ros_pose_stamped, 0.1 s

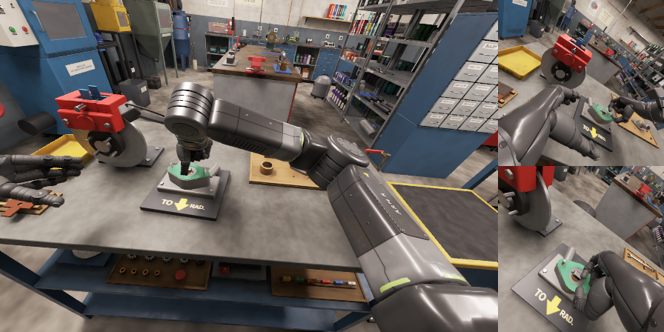R 583 -75 110, -2 17 -99, 93 -35 -8, 7, tips 17 32 107, 18 63 109, 6 44 67, -10 41 59, -22 40 54. L 533 136 183, -4 -93 -37, -100 1 9, 96, tips 15 12 123, 21 -106 124, 4 -106 125, -13 -107 122, -28 -104 102. Base. Head -26 28. Camera 188 -39 436, 68 -39 -62, -42 -90 9
right_pose: {position: {x: 0.5827, y: -0.0751, z: 0.1105}, orientation: {x: -0.820, y: -0.566, z: -0.038, w: 0.076}}
right_gripper: {position: 0.0069}
right_thumb: {thumb_x: 0.0174, thumb_y: 0.0316, thumb_z: 0.1066}
right_index: {index_x: 0.0176, index_y: 0.0631, index_z: 0.1087}
right_middle: {middle_x: 0.0061, middle_y: 0.0437, middle_z: 0.0669}
right_ring: {ring_x: -0.0099, ring_y: 0.0415, ring_z: 0.0591}
right_little: {little_x: -0.0216, little_y: 0.0404, little_z: 0.0538}
left_pose: {position: {x: 0.5331, y: 0.1357, z: 0.1835}, orientation: {x: 0.602, y: -0.569, z: 0.367, w: 0.423}}
left_gripper: {position: 0.0960}
left_thumb: {thumb_x: 0.0150, thumb_y: 0.0120, thumb_z: 0.1231}
left_index: {index_x: 0.0211, index_y: -0.1056, index_z: 0.1242}
left_middle: {middle_x: 0.0040, middle_y: -0.1062, middle_z: 0.1253}
left_ring: {ring_x: -0.0126, ring_y: -0.1069, ring_z: 0.1215}
left_little: {little_x: -0.0281, little_y: -0.1044, little_z: 0.1022}
base: {forward: 0.0000, left: 0.0000, turn_left: 0.000}
head: {pan: -0.449, tilt: 0.480}

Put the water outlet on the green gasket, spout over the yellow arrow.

right_pose: {position: {x: 0.5823, y: -0.0749, z: 0.1364}, orientation: {x: -0.820, y: -0.566, z: -0.038, w: 0.076}}
right_gripper: {position: 0.0072}
right_index: {index_x: 0.0176, index_y: 0.0627, index_z: 0.1077}
right_middle: {middle_x: 0.0061, middle_y: 0.0437, middle_z: 0.0719}
right_ring: {ring_x: -0.0099, ring_y: 0.0405, ring_z: 0.0641}
right_little: {little_x: -0.0216, little_y: 0.0404, little_z: 0.0568}
left_pose: {position: {x: 0.5326, y: 0.1358, z: 0.1837}, orientation: {x: 0.602, y: -0.569, z: 0.367, w: 0.423}}
